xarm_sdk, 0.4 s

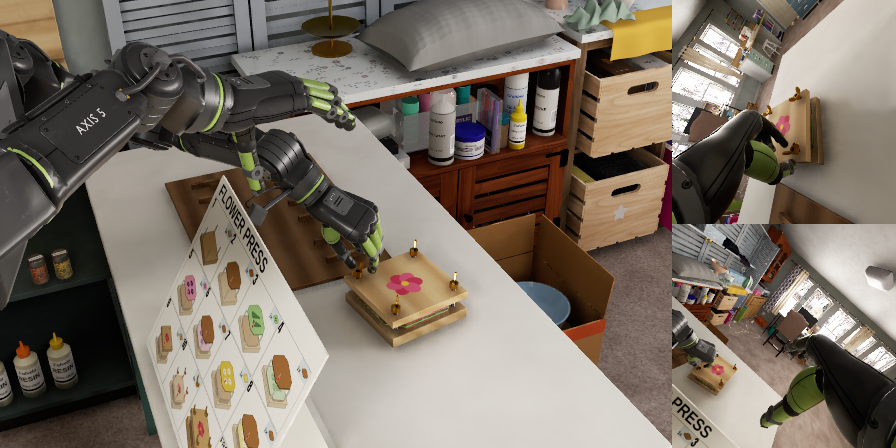R 451 -118 417, 36 21 -91, 78 46 42, 96, tips 15 -12 123, 21 106 124, 4 107 125, -13 107 122, -28 105 102. L 554 135 71, 24 13 -96, -78 62 -11, 11, tips 15 -29 124, 15 -65 125, 7 -44 73, -10 -40 65, -21 -39 58. Base. Camera 410 -984 870, 8 84 -54, 99 -12 -4
right.set_servo_cartesian([450.8, -118.4, 417.2, 155.0, 0.0, 120.6])
right.set_gripper_position(850)
right.move_thumb(15.1, -12.4, 122.8)
right.move_index(21.2, 105.9, 124.1)
right.move_middle(4.1, 106.6, 125.2)
right.move_ring(-12.7, 106.7, 121.7)
right.move_little(-28.0, 104.7, 101.9)
left.set_servo_cartesian([554.2, 135.0, 70.8, -173.4, 14.6, -126.8])
left.set_gripper_position(96)
left.move_thumb(15.1, -28.6, 124.3)
left.move_index(14.9, -65.3, 125.4)
left.move_middle(6.5, -43.7, 73.3)
left.move_ring(-9.6, -40.0, 65.5)
left.move_little(-21.4, -39.1, 58.1)
base.move(0.0, 0.0, 0.0)

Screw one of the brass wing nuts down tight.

right.set_servo_cartesian([450.7, -118.4, 417.1, 155.0, 0.0, 120.6])
right.move_thumb(14.3, -12.2, 123.3)
right.move_index(21.2, 106.0, 124.4)
right.move_middle(4.1, 106.4, 125.2)
right.move_ring(-13.0, 106.6, 121.8)
right.move_little(-28.7, 105.1, 101.9)
left.set_servo_cartesian([554.2, 135.4, 86.8, -173.5, 14.6, -126.8])
left.set_gripper_position(91)
left.move_thumb(15.0, -28.8, 124.3)
left.move_index(14.7, -65.2, 125.4)
left.move_middle(6.5, -43.5, 74.0)
left.move_ring(-9.6, -40.2, 65.1)
left.move_little(-21.4, -39.3, 59.6)
base.move(0.0, -0.1, 0.0)
